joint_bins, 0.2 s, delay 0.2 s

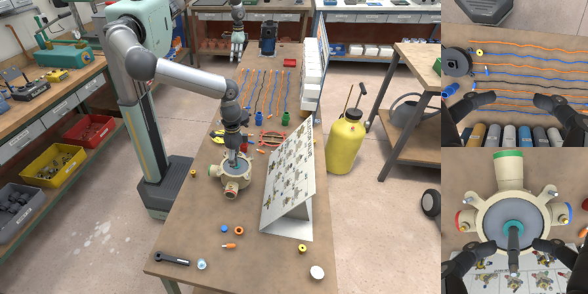R joints 96 54 -119 81 -63 6 29, 574 -423 142, 6 1 -100, 1 100 1, 45, tips 0 -32 129, 23 103 129, 0 30 130, -23 103 129. L joints 126 55 -129 120 -73 13 61, 454 305 285, 0 1 -100, 0 100 1, 47, tips 0 34 129, 23 -103 129, 0 -31 130, -23 -103 129. Torso joints 819. Base. Camera 721 -1158 857, -21 73 -65, 97 23 -5

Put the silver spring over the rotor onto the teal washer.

140 130 130 132 115 132 128 89 128 128 128 128 128 128 128 128 128 128 128 128 127 128 128 128 128 127 128 97 128 128 128 128 128 128 128 128 128 128 128 128 129 128 128 128
